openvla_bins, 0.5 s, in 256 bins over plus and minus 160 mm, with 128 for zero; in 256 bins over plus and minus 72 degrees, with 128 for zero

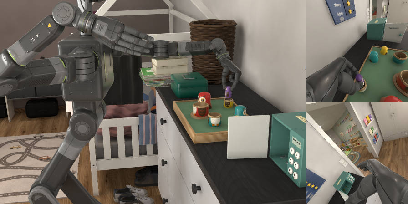R -35 -191 1177, 83 20 51, 43 35 -83, 96, tips 15 -12 123, 21 106 124, 4 106 125, -13 107 122, -28 104 102. L 361 -70 1915, -21 98 -5, -82 -15 55, 10, tips 15 -28 124, 15 -62 125, 7 -44 63, -10 -42 56, -22 -42 51. Camera 675, -3 -95 -31

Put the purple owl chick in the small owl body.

128 128 128 128 128 128 255 128 128 128 128 128 128 128 128 128 128 128 128 128 128 128 130 134 129 128 125 128 0 128 128 128 128 128 128 128 128 128 128 128 128 128 128 128
